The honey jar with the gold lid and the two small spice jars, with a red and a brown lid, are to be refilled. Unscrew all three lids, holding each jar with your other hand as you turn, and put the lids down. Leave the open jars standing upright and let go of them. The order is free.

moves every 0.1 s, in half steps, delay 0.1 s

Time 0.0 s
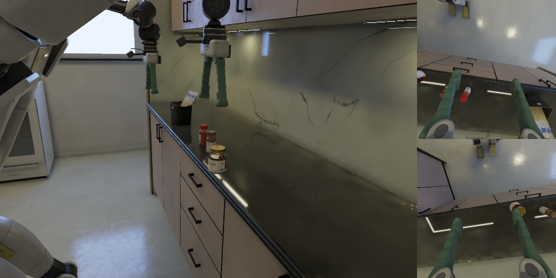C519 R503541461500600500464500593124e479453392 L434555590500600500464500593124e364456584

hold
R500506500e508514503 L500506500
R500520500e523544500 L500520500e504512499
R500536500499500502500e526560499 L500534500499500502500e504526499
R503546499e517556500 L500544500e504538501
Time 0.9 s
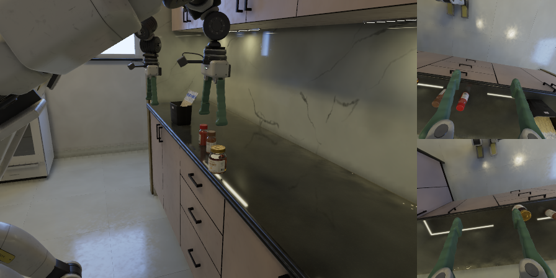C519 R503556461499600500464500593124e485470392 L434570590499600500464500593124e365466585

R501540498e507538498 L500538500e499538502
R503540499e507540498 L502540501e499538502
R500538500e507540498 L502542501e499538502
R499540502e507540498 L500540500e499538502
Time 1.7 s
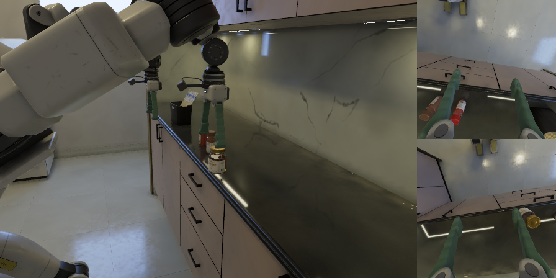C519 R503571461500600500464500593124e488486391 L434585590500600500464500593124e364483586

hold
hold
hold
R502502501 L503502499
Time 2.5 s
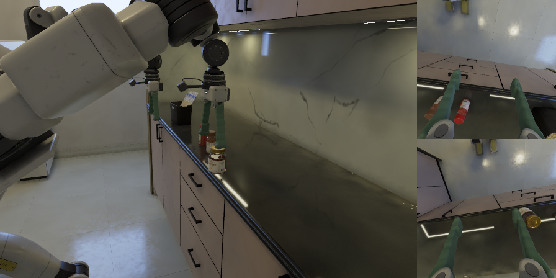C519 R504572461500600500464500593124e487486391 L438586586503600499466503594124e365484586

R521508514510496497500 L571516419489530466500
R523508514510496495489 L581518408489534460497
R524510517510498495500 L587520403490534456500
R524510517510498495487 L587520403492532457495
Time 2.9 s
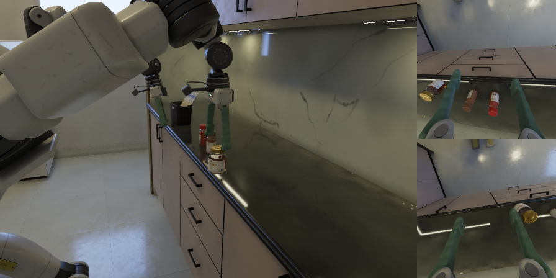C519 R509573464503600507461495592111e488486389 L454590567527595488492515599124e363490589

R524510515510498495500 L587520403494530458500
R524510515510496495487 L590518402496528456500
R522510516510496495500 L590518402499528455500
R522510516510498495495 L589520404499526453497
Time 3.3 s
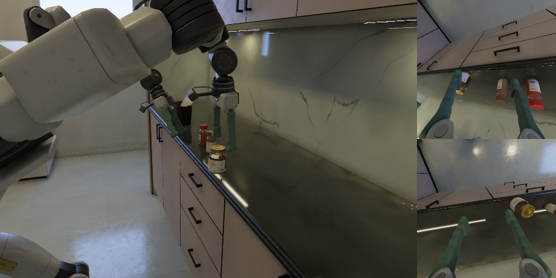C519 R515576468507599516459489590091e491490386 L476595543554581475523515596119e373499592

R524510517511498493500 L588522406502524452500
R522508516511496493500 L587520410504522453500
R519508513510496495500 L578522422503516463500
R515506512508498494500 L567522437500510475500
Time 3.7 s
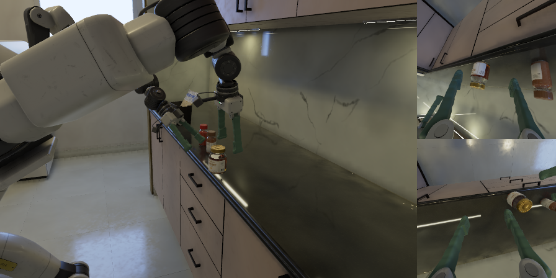C519 R519577471510597522456484589088e492493384 L492599525570563467539504592116e385508592

R510504508506498496500 L544518458501506485500
R505502504e500498494 L524512481
R501502503503500499500
hold
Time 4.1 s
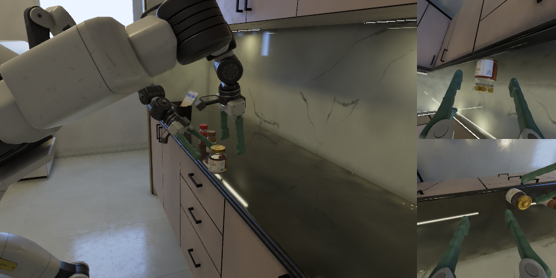C519 R521578473512596526455482587088e493494382 L500603517574558465543500590116e397514589

L500500500
hold
L503502499
R500500500 L513512494
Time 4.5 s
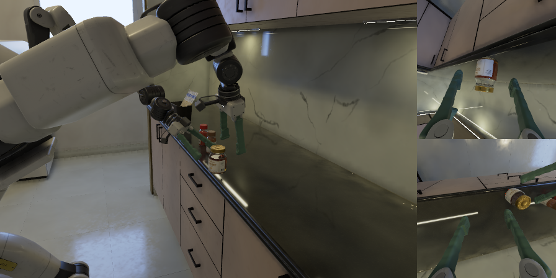C519 R521579473513596527455482587088e493494382 L501603517574557465543500590116e397514589

L526522488e523530495
R503500499 L538530482e532548492
L545534480500500500474e541542485
R500500500 L542532483e538536482
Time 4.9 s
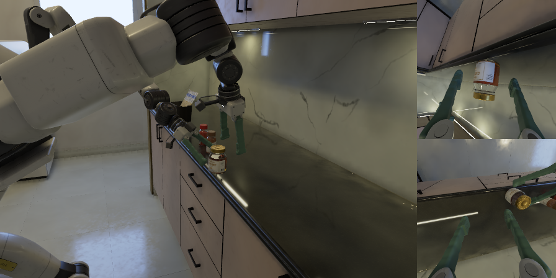C519 R521578473513596526455482587088e493494382 L507608514574557465543500590116e403520587

L533526484500500500460e528540487
L520518490500500500460
L513508494500500500460
L505506498500498500460
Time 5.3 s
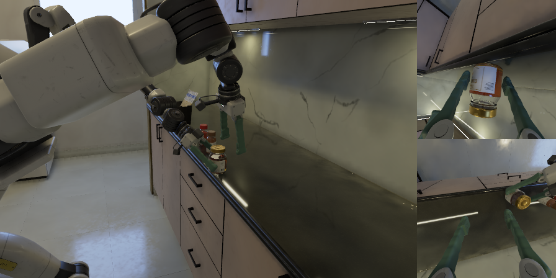C519 R521578473513596526455482587088e493494382 L514613511574558465543500590067e410528584

L503500499500498500460
L500500500500500500490
L500500500500500500490
L500500500500500500490
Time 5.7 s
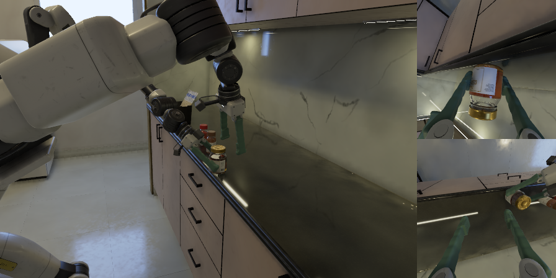C519 R521578473513596526455482587088e493494382 L514613511574558465543500590066e410528584

hold
hold
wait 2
R487500500 L500494500
R473500499 L500488500
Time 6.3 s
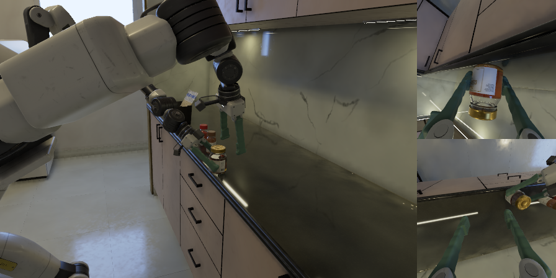C519 R521578473513596526455482587088e493494382 L514613511574558465543500590066e410528584

R449500499 L503482497
R430498505 L506482494503502499500
R435498517e493492513 L512482485510508495500
R453502532e496502530 L517484476517514493500e520498486
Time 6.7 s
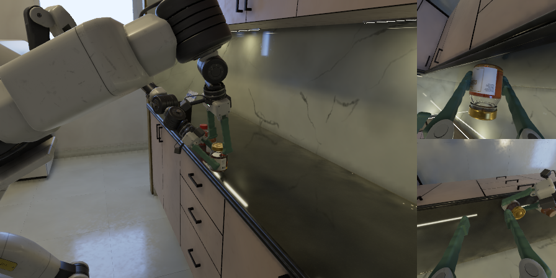C519 R509578474513596527455482587088e493493381 L515610510574558465544498590066e410526583

R485502548e501520547 L524484468524518492500e524506481
R516502557 L527484461527520490500e525522483
R540502561 L521484459524518492500e519546488
R550502556 L514482467519514494500e507560498
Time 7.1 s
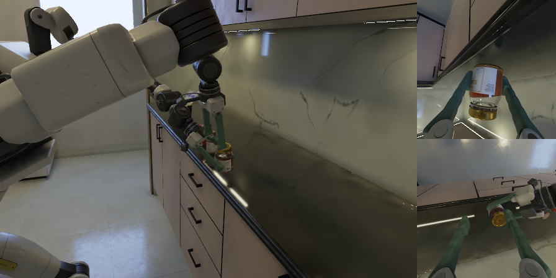C519 R508579485512596526455482587088e492495390 L520608502572560466555479581066e415527580

R541500540 L509484480510508495500e503550499
R526502522 L504492489505504498500e499532502
R514498509 Le500514500
L499494497
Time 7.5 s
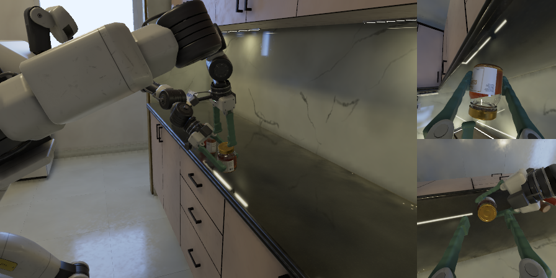C519 R516579493512596526455482587088e490497401 L522605498572560466559472575066e417538579

R500498500
hold
R500504500
R502516505
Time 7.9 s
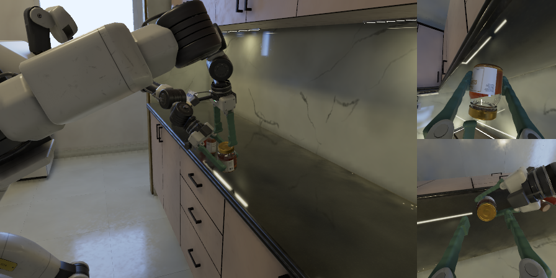C519 R516579493513596526455482587088e490497401 L522605498572560466559472576066e417538579

R505530510
R506540513
R504540512500500500460
R504530508500500500460
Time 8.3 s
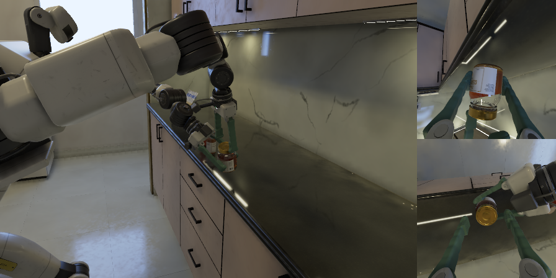C519 R517586495512596526455482587088e491501403 L522605498572560466559472576066e417538579

R501518504500500500460
R499506502500500500460
R500502500500500500460
R500500500500500500490
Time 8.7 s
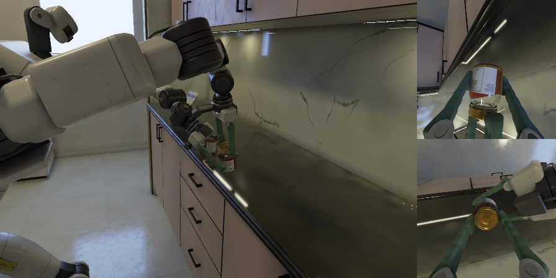C519 R518589496512596526455482587058e491504405 L522605498572560466559472576066e417538579

R500500500500500500490
R500500500500500500490
hold
hold
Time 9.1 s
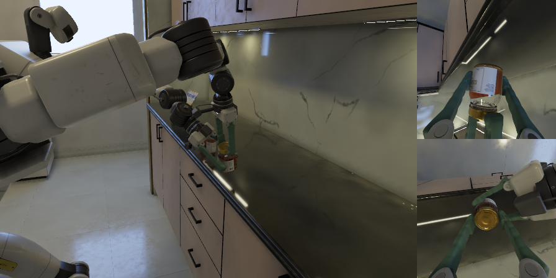C519 R518590496512596526455482587057e491504405 L522605498572560466559472576066e417538579

hold
R500500500498478493500
R500500500496454488500e494484498
R499500497490428480500 L497500497499508502500
R498498499488406473500
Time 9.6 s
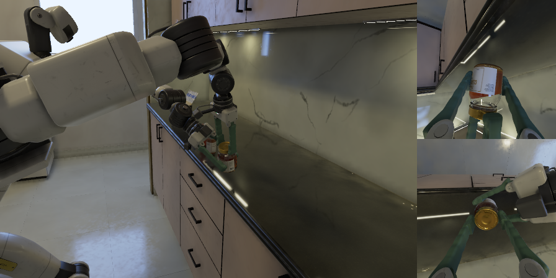C519 R518590496512596526443485581057e491503405 L522605498574560469556472578066e417538579

R497498501487396472500e485468501
R500498500488398473500
R500498500488400473500e482468502
R501500498488400473500
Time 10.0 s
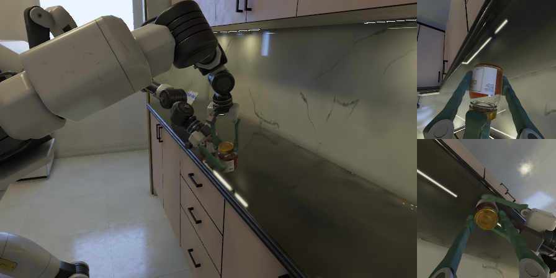C519 R518590496512596527401509512057e486495406 L522605498571561465560472575066e417538579

R500498500488402473500
R500498500487402472500e478470509
R500498500487400472500
R500498500488402473500
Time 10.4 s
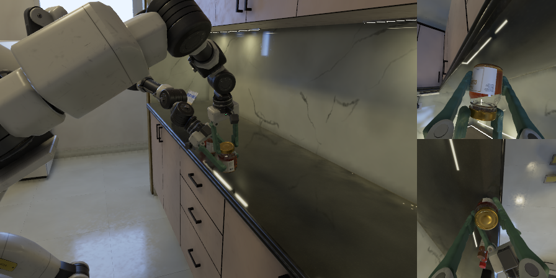C519 R518590496512596526419525447057e483490407 L522605498571561465560472575066e417538579

R501498498490410475500
R501498498490418475500e490488503
R501498498492420476500e500498500
R500500500491420478500e503502497
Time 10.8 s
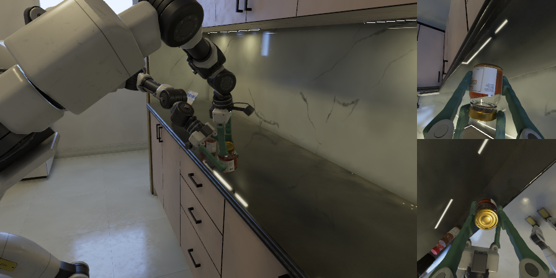C519 R517589496512596526478529407057e480486409 L522605498572560465560472575066e417538579

R502500501491422478500e500500500
R502498501491422478500e500500500
R500498500491420478500e501500498
R500498500491420478500e500500500
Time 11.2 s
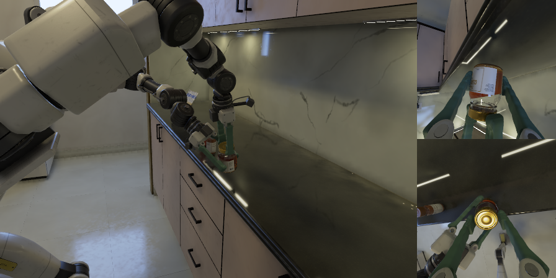C519 R517589496512596526540520410057e480486409 L522605498572561465560472575066e417538579

R500498500491420478500e501500498 L498496499
R500498500491420478500e500498500
R500498500491422478500e501500498
R500500500491422478500e505506498
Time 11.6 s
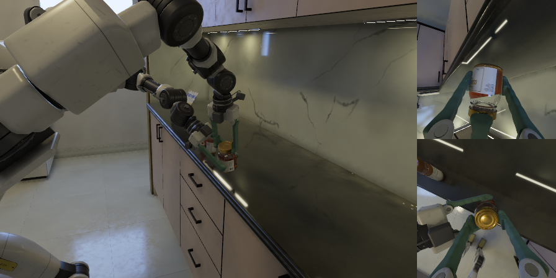C519 R517589495512596526587503450057e480486409 L522605498572561465560472575066e416538579

R500500500491420478500
R502498501491420478500e498496499
R500498500491420478500e503502497
R500500500491420478500e501500498
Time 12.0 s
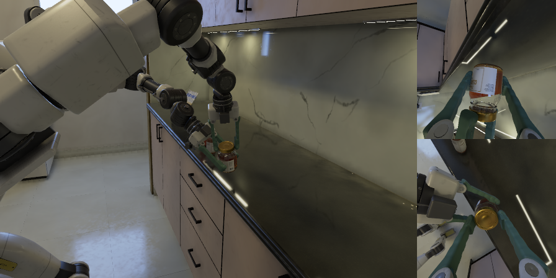C519 R518589495512596526598485509057e480486409 L522605498572560465560472575066e416538579

R500500500491420478500e501500498
R498496499491422478500e501498498
R498494499490424480500e499496497
R499490497491430482500
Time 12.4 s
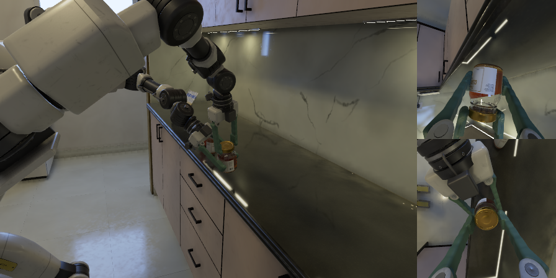C519 R518589495513596527572473564057e480485408 L522605498572560465560472575066e416538579

R497488497493446485500e495490496
R497488497495466490500e502498494
R499494497497484497500
hold
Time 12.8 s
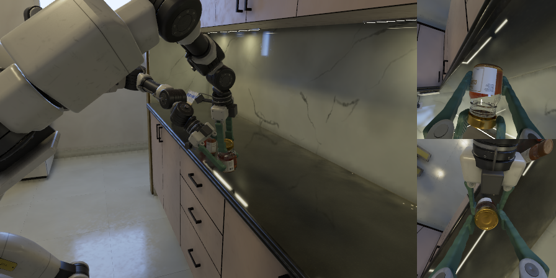C519 R517586495513596527536471589057e479484408 L522605498572560465560472575066e416538579

L500498500501498498500
hold
hold
R498488495
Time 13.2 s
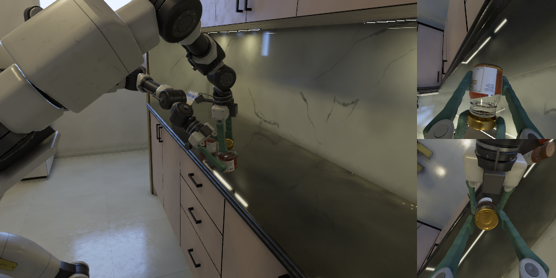C519 R517586495512596526534471590057e479484408 L522605498572560466559471575066e416538579

R497478490e503494484 L497498501
R505476480e512500477 L497498503499500502500
R518486466497502501500e519508471 L496498505497498501500
R544502441494508506500e533526467 L495498513493494502500
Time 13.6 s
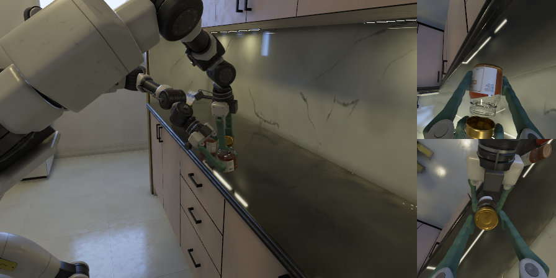C519 R518583492512596526534471589057e480483404 L522605498572560466559472575066e416538579

R568520416488512511500e536536470 L492502523485490505500e482500515
R581538401486514510500 L491504533481486506500e477492517
R584548400484514509500 L487506538478482507500e471498522
R581554403485514507500 L487506538478482507500e472500520
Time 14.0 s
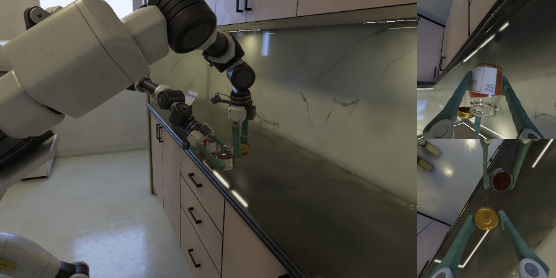C519 R531587475508598518543480588057e487490397 L520606503573559465554482582066e413538582

R580560405485514507500 L488510534478486507500e478498514
R579568409485514507500 L493512527483488505500e481500512
R569574418485514505500 L493514521490492503500e487506508
R552572438487510502500 L495514513495496502500e492504506
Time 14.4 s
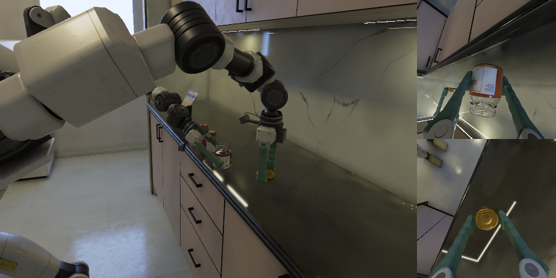C519 R549600454502600507553493585057e492500399 L518608510574558465545497589066e407538586

R537564456491506501500 L495512507e500498500
R521552476496504501500 L497510503e503492499
R510540489 L499508502e506496496
R503526497 L500506500e506498496
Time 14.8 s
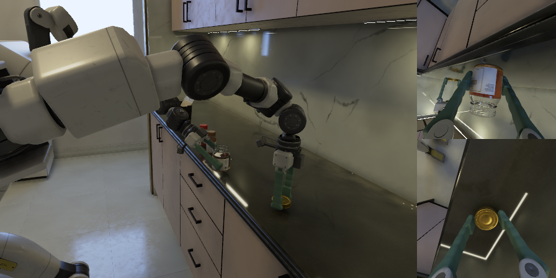C519 R558614443499600500558501582057e495513403 L517612512574558465543500590066e406538586

R499516497 L498506499e503498499
R500506500
hold
hold
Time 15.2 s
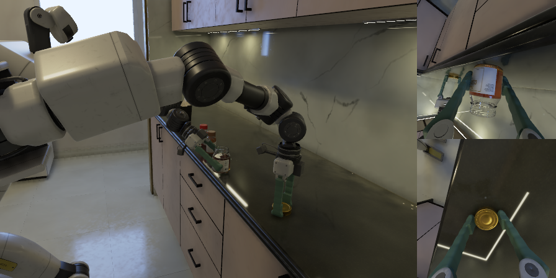C519 R558619443500600500558500581057e496516403 L518613512574557465543500590066e407538586

hold
R498500499500500500527 L500502500500500500540
L500502500500500500540
R500500500 L500502500500500500540
L498502499500500500540
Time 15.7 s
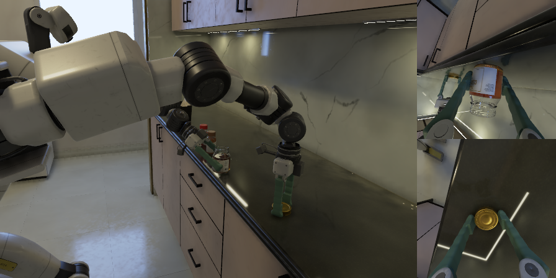C519 R558619443500600500558500581061e496516403 L518613512574557465543500590067e407538586

L498502499500500500539
L500500500
hold
hold
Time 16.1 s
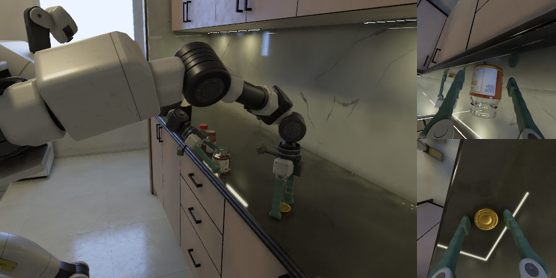C519 R558619443500600500558500581084e496516403 L517613512574557465543500590109e407538586

hold
hold
R500492500 L495496502
R500478500 L487492506
R494466500500502500500 L477484511
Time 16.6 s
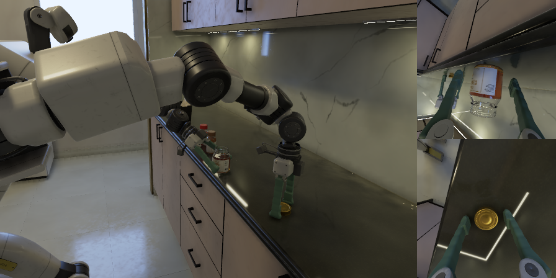C519 R558618443500600500558500581084e496516403 L517613512574557465543500590116e407538586

R484458503500508500500 L465476515
R465450504500524500500 L450472523500496500500
R439444506500548500500 L436474532500490500500
R421444508500566500495 L429478539500484500493
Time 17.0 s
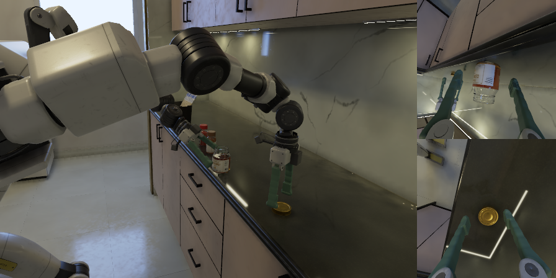C519 R554609443500600500565500576084e494508400 L509608516574557466542500591116e399535591

R414452510499572502500 L432482542500480500500
R414458510499572502491 L441486547500478500486
R416462511499572502500 L450488552500478500500
R414464510499570502496 L457490555500478500492
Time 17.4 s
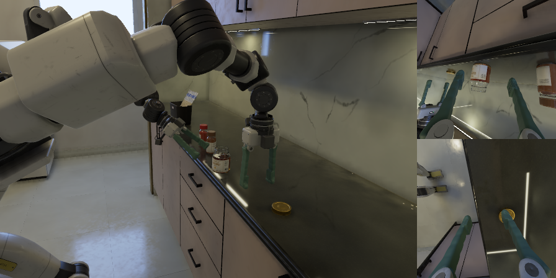C519 R534597446501600500597499526075e494497385 L493604527579557479526500597102e381532598

R412466509499566502500 L467490558500478500500
R412466509499564502496 L477492560500478500493
R414468510499564502500 L487494561499478502500
R416470509501566504500 L496496564499478502500
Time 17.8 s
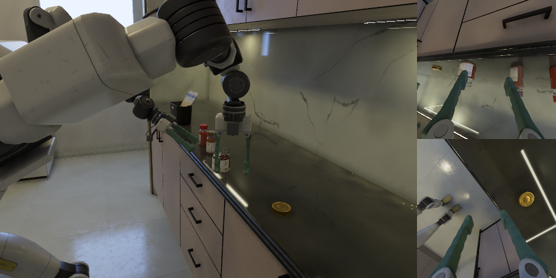C519 R516590448501600500598499482067e494494381 L487602538582557491511500599087e373531600

R416472509501566504500 L505498563502478501500
R418472509499566502500e496490501 L515500560502480501500
R422474511499568502500e491484507 L521502556500484500500
R422474511499564502500e482468509 L524506547500488500500
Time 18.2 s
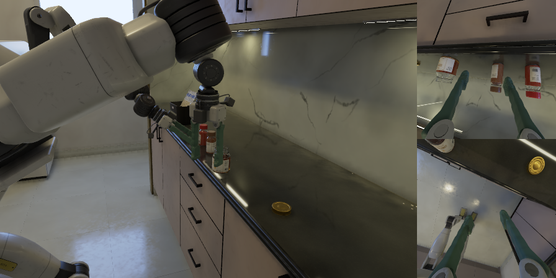C519 R498583450501600500577499436067e493493379 L488601552582557504495500600088e371530600

R420474510499558502500e469448510 L526510535
R436478507499542502500e472454507 L522508521
R456486504499522504500e485478505 L514506509
R478492503501510504500
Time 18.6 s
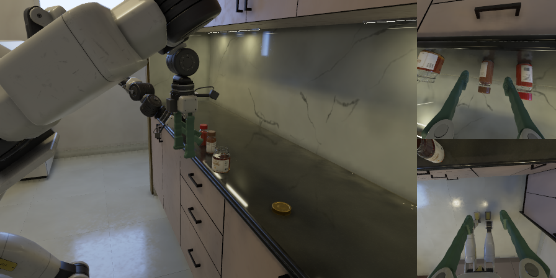C519 R482577452502600500544499410067e487484381 L493603560581557508490500600088e373530600

L503502499500498500500
hold
L500500500
hold
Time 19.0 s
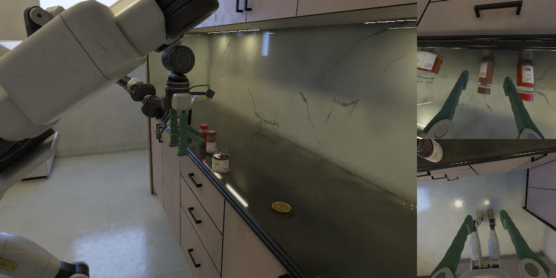C519 R479576453500600500540500408067e487483381 L494603560581557509489500599088e374530600

L510506501
L525516502
L537526504
L547532506500500500475
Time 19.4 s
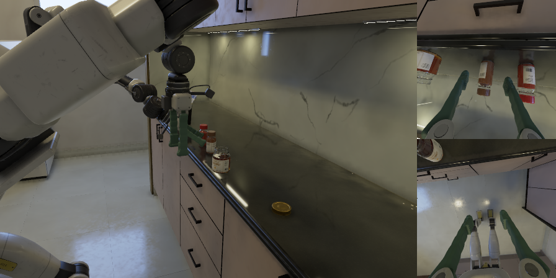C519 R479576452500600500540500408067e487483381 L496605561581557509489500599088e376531599

L545530505
L537526504500500500460
L527518503500500500460
L516512502500500500460
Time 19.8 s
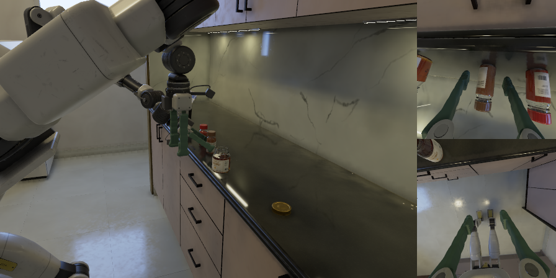C519 R479576453500600500540500408067e487483381 L507612562581558508489500599071e387533596

L506506500501500498460
L502502501501500498460
L500500500500500500490
L500500500500500500490
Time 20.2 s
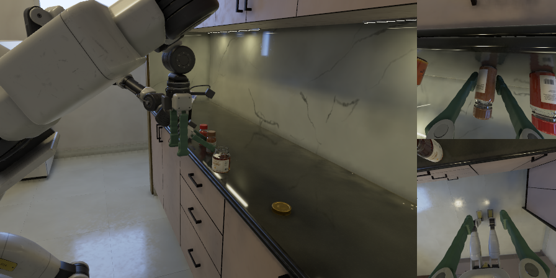C519 R479576453500600500540500408067e487483381 L508613562582557509489500599041e388534596

L500500500500500500490
hold
hold
L500486500
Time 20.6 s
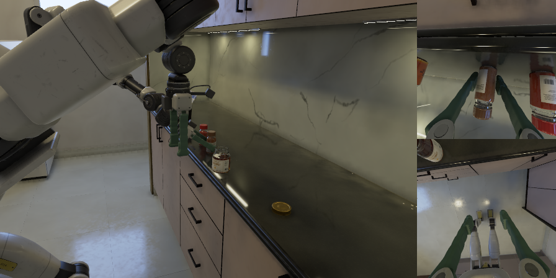C519 R479576453500600500540500408067e487483381 L508613562582557509489500599040e387534596

L500472500
L500468500
L498476499
L500484500
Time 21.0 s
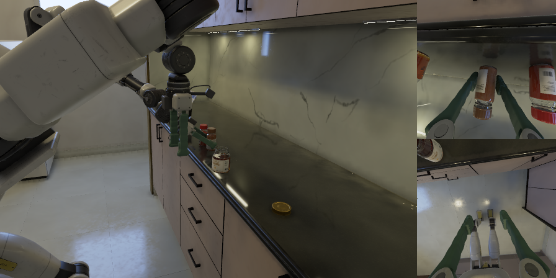C519 R479576453500600500540500408067e487483381 L508609562582557509489500599040e387531596

hold
hold
hold
R499500504500508500500 L496498488
